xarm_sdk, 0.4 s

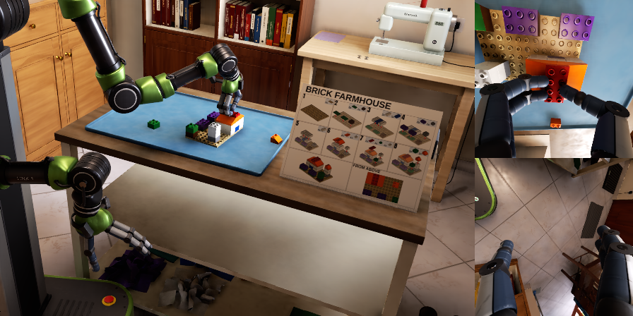R 308 -227 2, 52 -2 -86, 86 -3 52, 126, tips 0 -75 146, 12 74 147, -12 74 147. L 517 500 76, 0 2 -100, 42 91 2, 15, tips 0 17 128, 12 -15 130, -12 -15 130. Base. Camera 586 -1149 817, -2 87 -49, 100 6 7
right.set_servo_cartesian([307.5, -226.9, 1.6, 148.9, 0.1, 88.2])
right.set_gripper_position(850)
right.move_thumb(0.0, -74.9, 145.6)
right.move_index(11.5, 73.7, 146.7)
right.move_middle(-11.5, 73.7, 146.7)
left.set_servo_cartesian([517.1, 500.0, 75.7, 178.9, -0.3, 154.9])
left.set_gripper_position(100)
left.move_thumb(0.0, 16.6, 128.2)
left.move_index(11.5, -15.4, 130.3)
left.move_middle(-11.5, -15.3, 130.2)
base.move(0.0, 0.0, 0.0)

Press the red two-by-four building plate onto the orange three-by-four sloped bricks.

right.set_servo_cartesian([307.7, -226.7, 1.4, 148.9, 0.1, 88.2])
right.move_index(11.5, 73.6, 146.8)
right.move_middle(-11.5, 73.6, 146.8)
left.set_servo_cartesian([517.8, 500.0, 89.8, 179.0, -0.3, 154.9])
left.set_gripper_position(169)
left.move_thumb(0.0, 22.5, 127.9)
left.move_index(11.5, -22.1, 130.0)
left.move_middle(-11.5, -22.0, 129.9)
base.move(-0.1, -0.1, 0.0)
